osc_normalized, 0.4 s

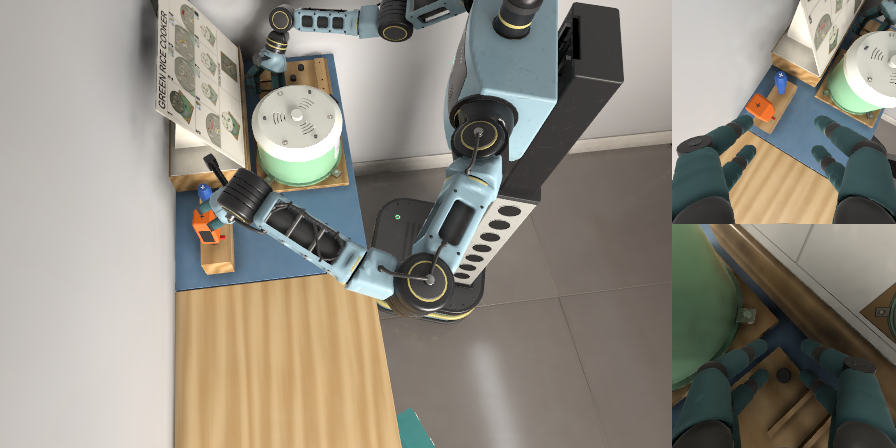R 617 -137 828, 21 55 -81, 93 -36 0, 34, tips 19 -25 131, 19 25 131, -19 25 131, -19 -25 131. L 522 358 1101, 37 -33 -87, -66 -75 0, 63, tips 19 39 131, 19 -40 131, -19 -39 131, -19 40 131. Base. Camera 242 768 1971, 7 -42 -90, -98 -19 2

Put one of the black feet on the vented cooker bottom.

[-0.002, 0.001, -0.033, 0.000, 0.000, 0.000, 0.42, 0.000, 0.019, 0.000, 0.000, -0.016, 0.000, 0.000, -0.013, 0.000, 0.000, 0.017, 0.003, 0.000, 0.000, 0.000, 0.000, 0.000, 0.000, -0.12, 0.000, 0.000, 0.000, 0.000, 0.000, 0.000, 0.000, 0.000, 0.000, 0.000, 0.000, 0.000, 0.000, 0.000, 0.000]
